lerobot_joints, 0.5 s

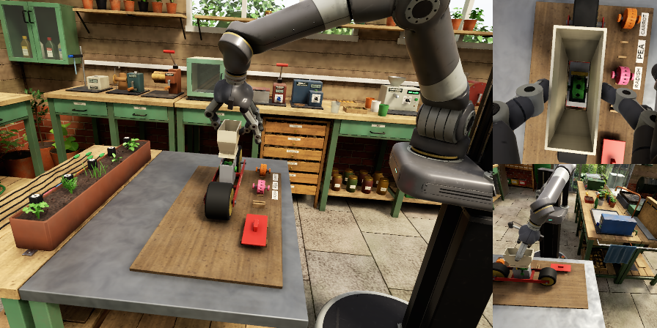R joints -57 41 -54 88 -10 68 156, 669 103 250, 20 -39 -90, -96 -26 -10, 51, tips 0 -38 175, 30 97 176, 0 37 178, -30 94 176. Torso joints 769. Camera 349 984 500, 26 -89 -37, -95 -30 6
{"j1.pos": -57.1, "j2.pos": 41.4, "j3.pos": -54.5, "j4.pos": 87.9, "j5.pos": -10.2, "j6.pos": 68.4, "j7.pos": 156.2, "grip.pos": 34, "thumb_x.pos": 0.0, "thumb_y.pos": -37.6, "thumb_z.pos": 175.1, "index_x.pos": 30.3, "index_y.pos": 96.9, "index_z.pos": 175.8, "middle_x.pos": 0.0, "middle_y.pos": 36.9, "middle_z.pos": 177.6, "ring_x.pos": -30.3, "ring_y.pos": 94.4, "ring_z.pos": 176.2, "t1.pos": 768.7}

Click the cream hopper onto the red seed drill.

{"j1.pos": -55.7, "j2.pos": 43.5, "j3.pos": -53.1, "j4.pos": 88.0, "j5.pos": -8.3, "j6.pos": 67.1, "j7.pos": 156.6, "grip.pos": 24, "thumb_x.pos": 0.0, "thumb_y.pos": -3.5, "thumb_z.pos": 163.1, "index_x.pos": 30.3, "index_y.pos": 96.5, "index_z.pos": 176.0, "middle_x.pos": 0.0, "middle_y.pos": -16.1, "middle_z.pos": 153.7, "ring_x.pos": -30.3, "ring_y.pos": 95.0, "ring_z.pos": 176.4, "t1.pos": 768.7}
